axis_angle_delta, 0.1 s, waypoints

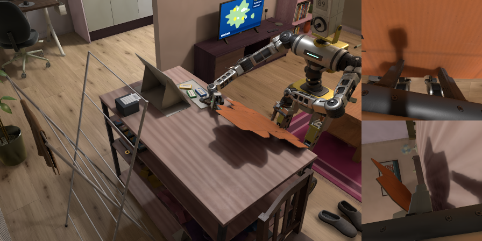R 621 -204 931, 48 86 -15, 0 -17 -99, 0. L 331 8 843, 25 -5 -97, -19 -98 0, 70. Base. Camera 1688 813 2058, -47 -62 -63, -79 61 -1

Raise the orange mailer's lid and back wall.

right position: 3.0 5.4 -1.0; rotation: -0.94 0.31 -0.10 0.5
left position: 0.0 0.0 0.0; rotation: -0.96 0.01 -0.29 0.3
base: 0.0 0.0 0.0
